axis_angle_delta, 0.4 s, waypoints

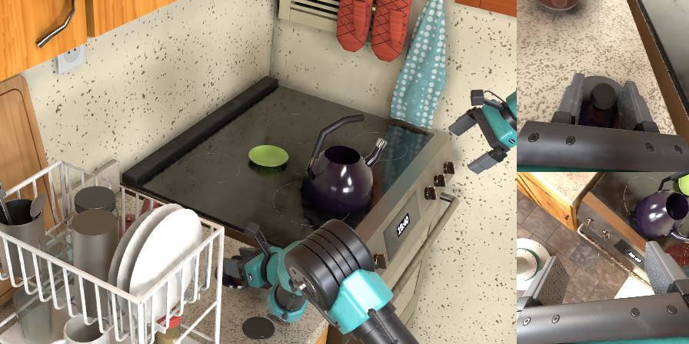R 518 -273 322, 50 41 -76, 84 -43 32, 94. L 793 106 24, 92 12 -37, 12 -99 0, 43. Camera -159 981 1092, 61 -58 -54, -66 -75 6

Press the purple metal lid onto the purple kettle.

left rotation: 0.42 0.88 -0.24 0.1; gripper: 0.0
